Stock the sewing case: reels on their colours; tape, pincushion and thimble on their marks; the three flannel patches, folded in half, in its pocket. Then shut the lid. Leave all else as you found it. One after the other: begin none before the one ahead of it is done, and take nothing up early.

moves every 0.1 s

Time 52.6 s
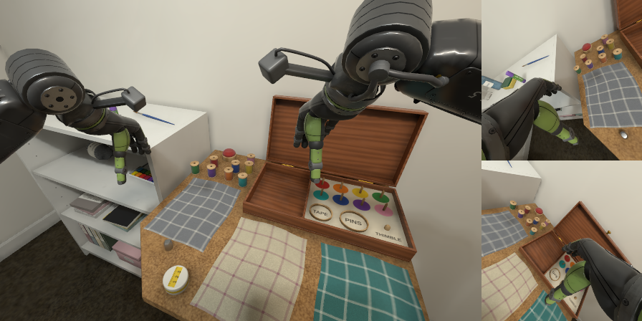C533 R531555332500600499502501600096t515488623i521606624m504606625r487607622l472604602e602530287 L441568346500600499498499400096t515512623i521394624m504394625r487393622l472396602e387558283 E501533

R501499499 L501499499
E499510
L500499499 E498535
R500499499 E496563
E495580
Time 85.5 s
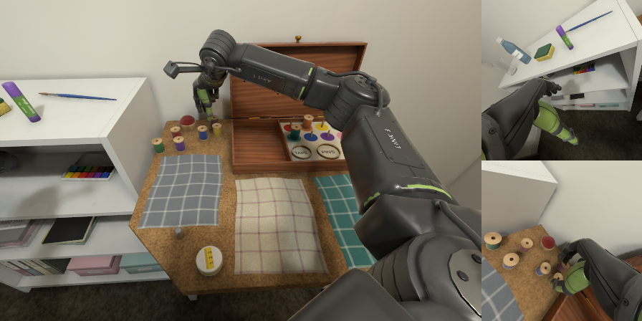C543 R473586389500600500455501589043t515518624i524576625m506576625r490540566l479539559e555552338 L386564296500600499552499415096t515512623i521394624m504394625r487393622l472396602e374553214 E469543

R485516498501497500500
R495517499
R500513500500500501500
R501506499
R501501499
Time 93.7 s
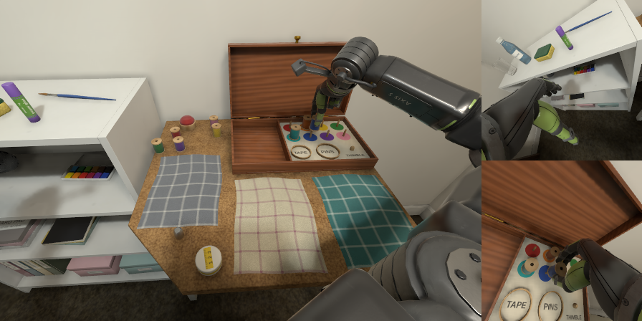C543 R557587382500600500520500598023t516527624i524565625m506565625r490543556l478542551e608555308 L385563296500600499552499415096t515512623i521394624m504394625r487393622l472396602e373553214 E469543

hold
hold
R499500500
R498502500
R498504500
R498504500
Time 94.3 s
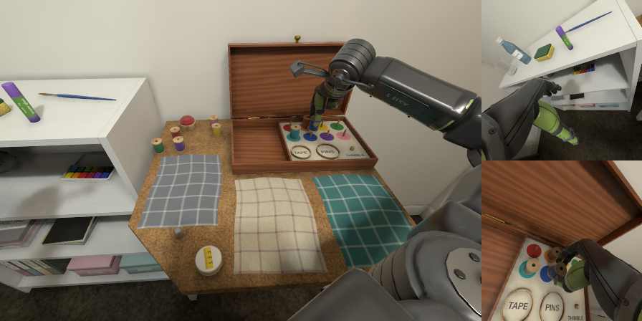C543 R556588383500600500520500598023t516527624i524565625m506565625r490543556l478542551e608555308 L385563296500600499552499415096t515512623i521394624m504394625r487393622l472396602e373553214 E469543

R499504499
R500505499
R500505499
R500504499
R500504499
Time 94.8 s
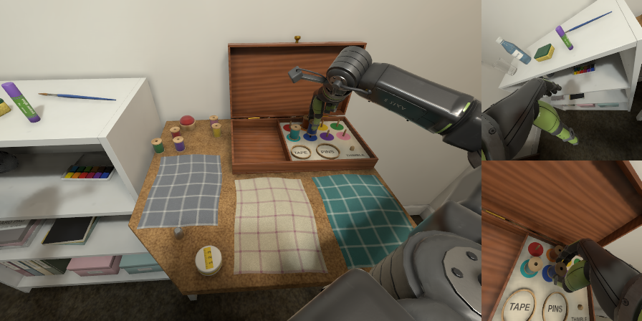C543 R556591383500600500520500598023t516527624i524565625m506565625r490543556l478542551e608556308 L385563296500600499552499415096t515512623i521394624m504394625r487393622l472396602e373553214 E469543

R499504499
R499504499
R500505499
R500505499
R500504499
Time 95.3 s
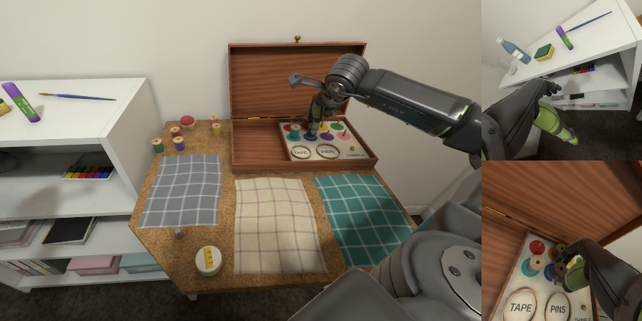C543 R556594383500600500520500598023t516527624i524565625m506565625r490543556l478542551e609556307 L385563296500600499552499415096t515512623i521394624m504394625r487393622l472396602e373553214 E469543

R499504499
R499503499
R500502499
R500499499
hold
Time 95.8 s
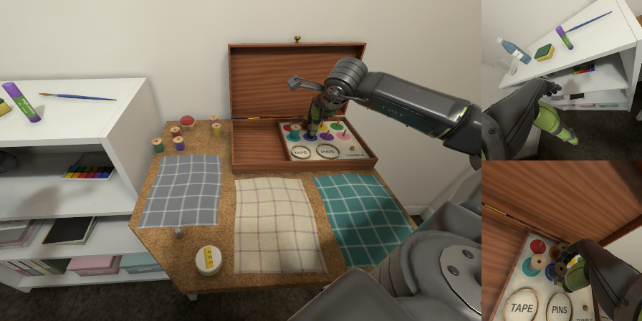C543 R556595383500600500520500598023t516527624i524564625m506565625r490543556l478542551e609556307 L385563296500600499552499415096t515512623i521394624m504394625r487393622l472396602e373553214 E469543

R500499500
hold
hold
hold
Rt501510498i499496499m500493497
Rt500502500i500499500m500499500
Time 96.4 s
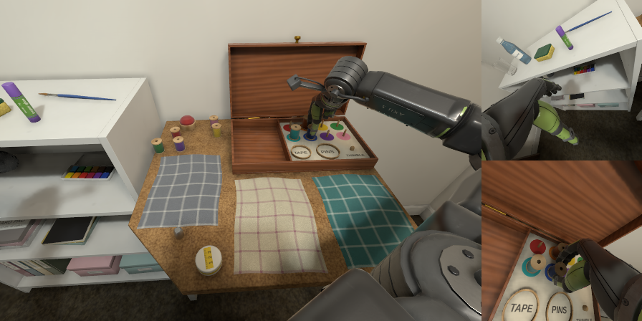C543 R556595383500600500520500598024t516526624i524565625m506565625r490543556l478542551e609556307 L385563296500600499552499415096t515512623i521394624m504394625r487393622l472396602e373553214 E469543

Rt500498500i500502500m500502500
Rt500497500i500504500m500504500
Rt500496500i500506500m500506500r500499501l500499501
Ri500505500m500505500r500499502
Rt499499500r500498506l501498505
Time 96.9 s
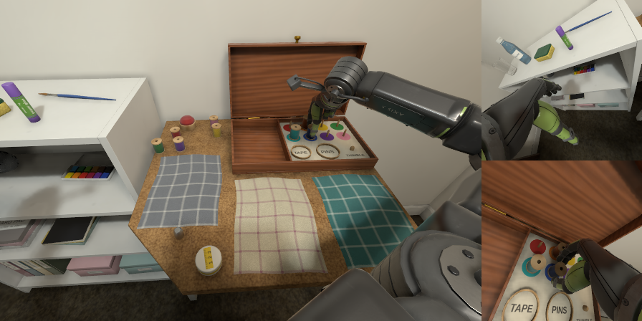C543 R556595383500600500520500598035t516521625i524570625m506571625r490542557l478541552e609556307 L385563296500600499552499415096t515512623i521394624m504394625r487393622l472396602e373553214 E469543

Ri500502500r500499504l501499504
Rl501498504
Ri500502501r500498503l501499503
Ri500503501r500498503
Rr500499503l500500502
hold
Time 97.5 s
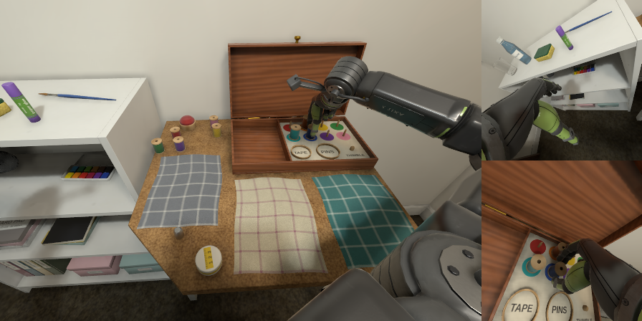C543 R556595383500600500520500598035t515522625i524571626m506572625r490539564l479538558e609556307 L385563296500600499552499415096t515512623i521394624m504394625r487393622l472396602e373553214 E469543

R500497500t500498500i500505500m500502500r500501501l500500501
R500491500r500501501
R499484499i500505499m500502500r500501501
R497477499i500501500
R491476500500501499500i500498500r500500501
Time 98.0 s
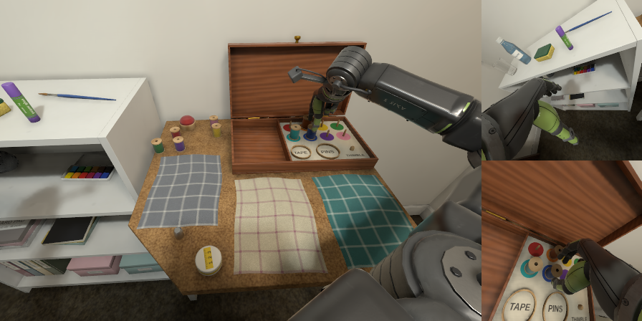C543 R555589383500600500520500598041t515520625i524577625m506574625r490540565l479538559e608556308 L385563296500600499552499415096t515512623i521394624m504394625r487393622l472396602e373553214 E469543

R477484500500502499500
R465491501500503500500
R460496501500504500500
R458499502500505500500
R458500501500504500500
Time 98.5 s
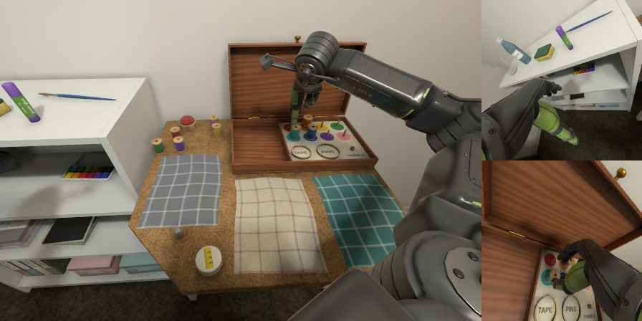C543 R540585383500600500525500597040t515520625i524574626m506574625r490540566l479538559e596555321 L385563296500600499552499415096t515512623i521394624m504394625r487393622l472396602e373553214 E469543

R457499501500504500500
R457499501500504500500
R457499501500504500500e464494520
R459499501500504500500e462493518
R459499501500504500500e461497516
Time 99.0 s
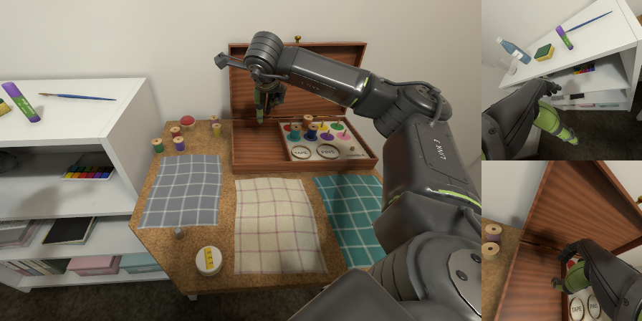C543 R517585384501600500533500594040t515520625i524574626m506574625r490540566l479538559e576553333 L386564296500600499552499415096t515512623i521394624m504394625r487393622l472396602e373553214 E469543

R458499501500504500500
R458499502500504500500
R459500505501504500500
R460501509501504500500
R463502514500504501500
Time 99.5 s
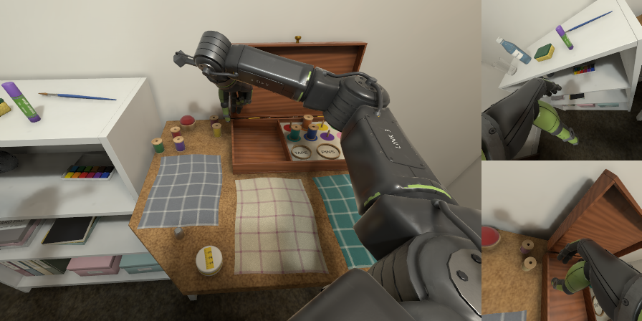C543 R494585387501600500540500591040t515520625i524574626m506574625r490540566l479538559e553551339 L386563296500600499552499415096t515512623i521394624m504394625r487393622l472396602e374553214 E469543

R469505516500504501500
R480513511
R490518506501501500500
R497517502
R500511500
